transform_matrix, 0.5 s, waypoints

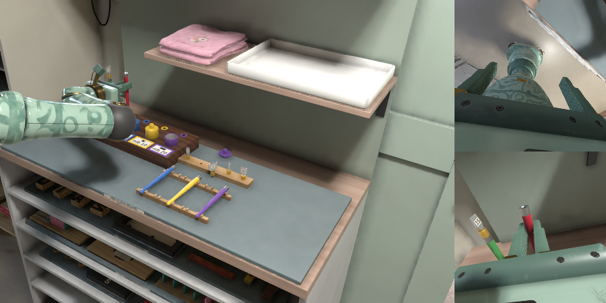R 679 -336 1023, 90 -42 -9, -42 -91 0, 12. L 349 -2 1213, 0 0 -100, 0 -100 0, 110. Base. Camera -634 -789 1609, 85 7 -52, 11 -99 5
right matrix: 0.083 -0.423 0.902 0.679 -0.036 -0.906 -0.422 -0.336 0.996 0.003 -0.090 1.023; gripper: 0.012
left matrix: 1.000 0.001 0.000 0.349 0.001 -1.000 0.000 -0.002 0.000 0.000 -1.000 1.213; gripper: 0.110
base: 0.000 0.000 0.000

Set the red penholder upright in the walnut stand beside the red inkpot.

right matrix: 0.085 -0.423 0.902 0.680 -0.035 -0.906 -0.422 -0.336 0.996 0.005 -0.091 1.015; gripper: 0.000
